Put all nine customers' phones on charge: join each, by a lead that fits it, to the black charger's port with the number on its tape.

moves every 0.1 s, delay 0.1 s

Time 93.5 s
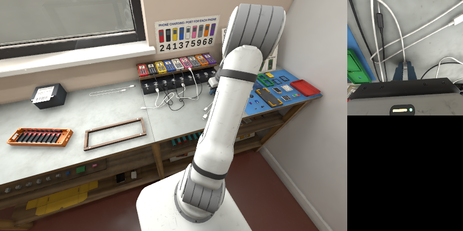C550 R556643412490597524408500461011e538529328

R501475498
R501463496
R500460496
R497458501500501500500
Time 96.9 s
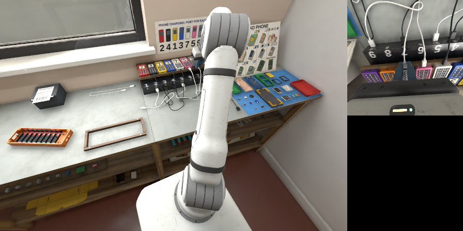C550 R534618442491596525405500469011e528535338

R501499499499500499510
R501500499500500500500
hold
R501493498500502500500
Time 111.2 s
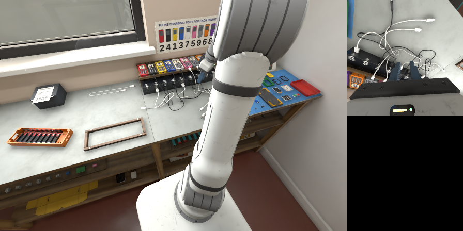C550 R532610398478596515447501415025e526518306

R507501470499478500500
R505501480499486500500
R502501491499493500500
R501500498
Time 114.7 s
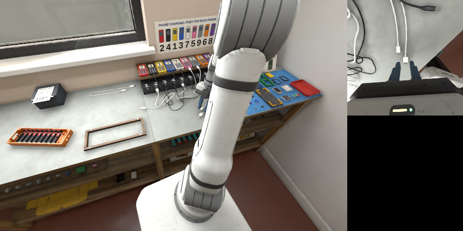C550 R534634371484597479580500441025e528519311

hold
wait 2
R499500501
hold
hold
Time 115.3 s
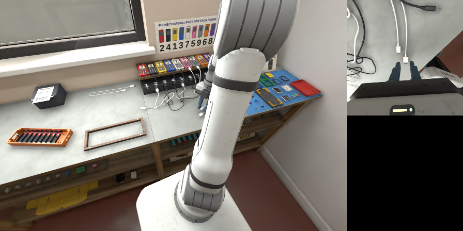C550 R534634371484597479580500441025e528519311

hold
R501506499500504500500
R501513499500507500500
R500518499500507500500
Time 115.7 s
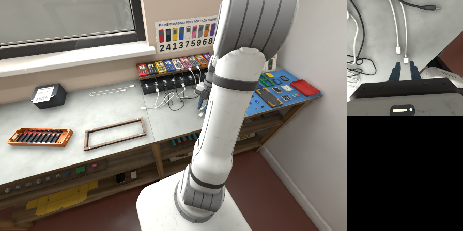C550 R534636371484597480578500438025e528520311

R500518499500505500500
R500515499
R500511500
hold
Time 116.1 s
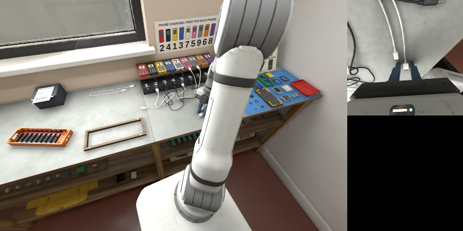C550 R534643370483596480575500433025e529521315

R500504500500500500475
hold
hold
hold
hold
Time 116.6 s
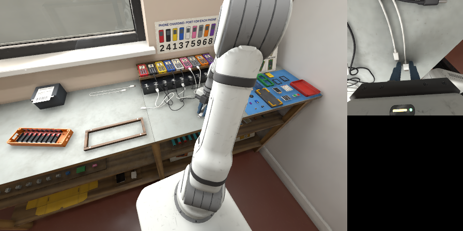C550 R534643371483597481574500433016e529521316

hold
hold
hold
R504490503500505500500
R508476507500511500500
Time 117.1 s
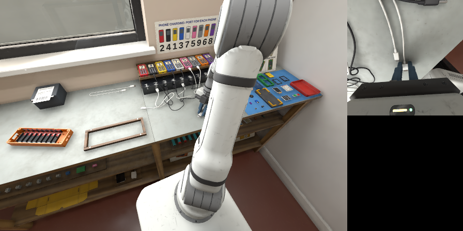C550 R534642371482597481574500433015e529521316

R512462513500519500500
R514459517500525500500
R516467523500531500500
R517478526500535500500
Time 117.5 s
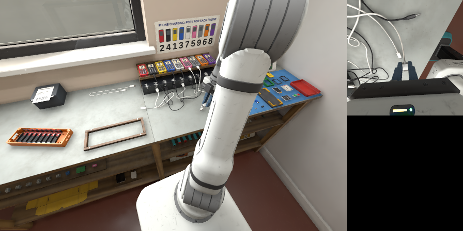C550 R539628376478597487552500414015e530519310

R518484528500538500500
R519485528500539500500
R519486528500539500500
R519487529500539500500
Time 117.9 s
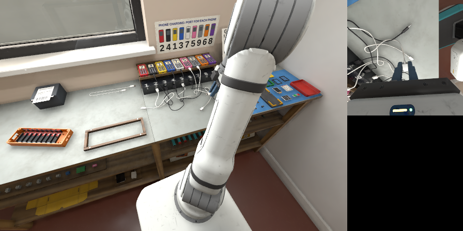C550 R547621388474597500500500400015e533520311

R518488530501539500500
R516490532501538500500
R511496536500538500500
R506501540500539500500
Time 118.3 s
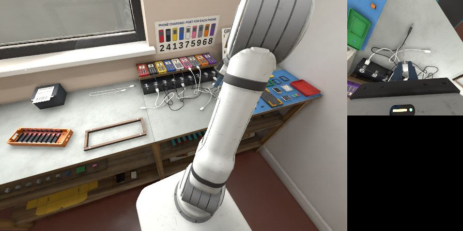C550 R554617401477596513448500415015e535521313

R502505543501539499500
R500509544501538499500
R498518542501532500500
R497527538501525500500
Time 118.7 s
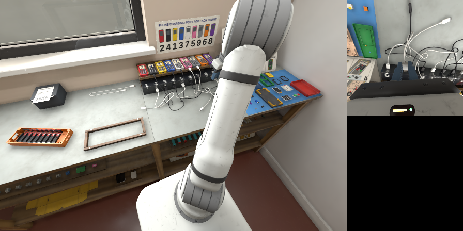C550 R555620418488597523411500454015e535525322

R496532528501514500500
R496532519
R497528512
R498522508
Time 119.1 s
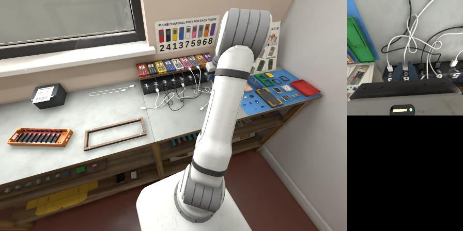C550 R553632429492597525405500470015e535532333

R499512504
R500504501500500500500
R500499500
hold
hold
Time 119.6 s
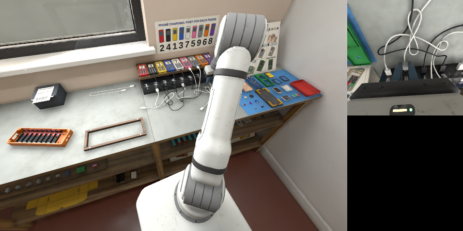C550 R553637430492597525405500470015e536534337

hold
R499500503
R498499507
R498500509
R498500508
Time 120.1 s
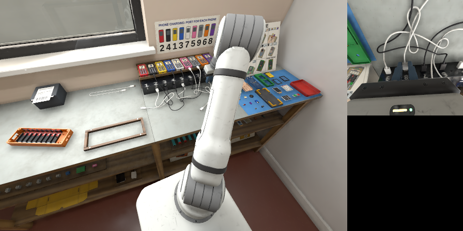C550 R552636432492597525405500470015e536535337

R497500507
R497499508
R497499510
R497499510
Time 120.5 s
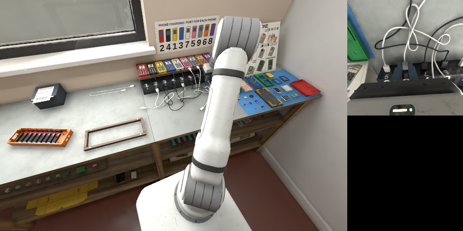C550 R551637435493597524405500470015e536537340

R498499508
R498499505
hold
hold
R499500501
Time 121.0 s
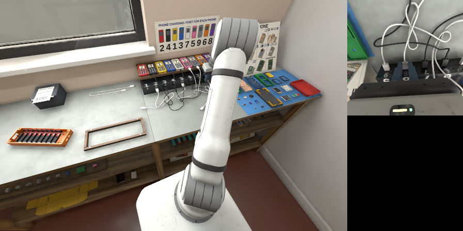C550 R551637436493597523405500470015e535538341

R500500498
hold
hold
R500500498499500500514
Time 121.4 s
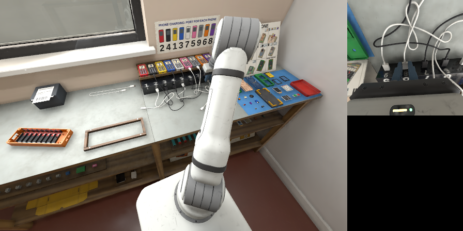C550 R551637436493596525405501470015e535537340

R500500498499500500510
hold
R501500499
R501498499
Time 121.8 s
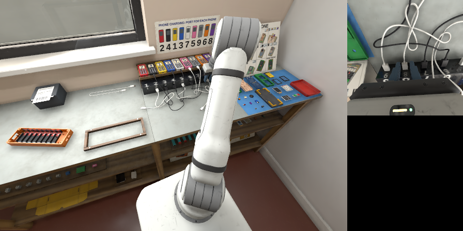C550 R551637435493597525405500470025e535537340

R501486498
R501472497
R501462495
R502460492
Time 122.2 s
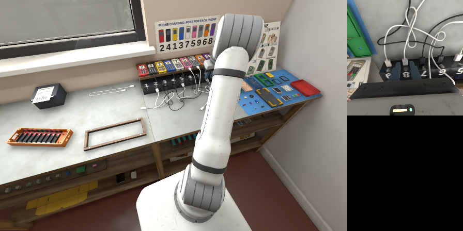C550 R551629434492597525405500470025e535535338

R505462482
R509467468500501500500
R513476452500505500500
R516486444500511500500
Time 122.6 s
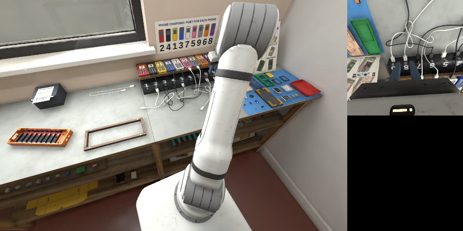C550 R554615425493597525404500471025e534528328

R513494455500522501500
R509499472500532501500
R505503485499537500500
R504503488499538500497
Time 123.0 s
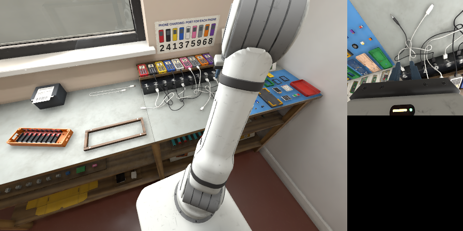C550 R559613409501596526400500505025e532520312

R504502489500538500500
R505503489500539500500
R504503488500539500500
R504503488500538500500
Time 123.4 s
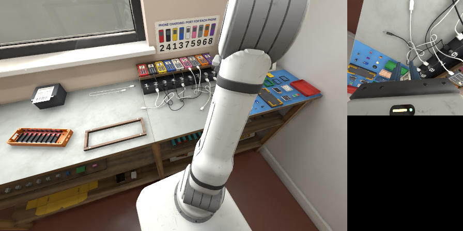C550 R561614404514597521417500556022e529519309

R504502488500538500500
R504502488500539500500
R503502488500539500500
R502502487501538500500
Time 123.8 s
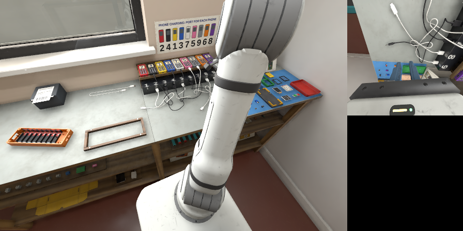C550 R562615399523597510458500591022e528519310

R502503487501538500500
R502503487500539500497
R502503487500539500500
R501503487500538500500
